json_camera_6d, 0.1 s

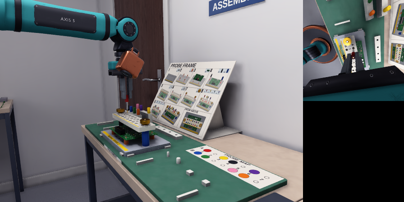R -89 -20 838, 3 99 16, 88 -10 46, 11. Camera 265, -3 -99 -16
{"arm": {"position": [-0.089, -0.020, 0.838], "rotation": [-0.467, -0.123, 0.875, 0.883, -0.104, 0.457], "gripper": 0.011}}

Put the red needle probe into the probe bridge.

{"arm": {"position": [-0.088, -0.006, 0.841], "rotation": [-0.467, -0.123, 0.876, 0.883, -0.104, 0.457], "gripper": 0.000}}
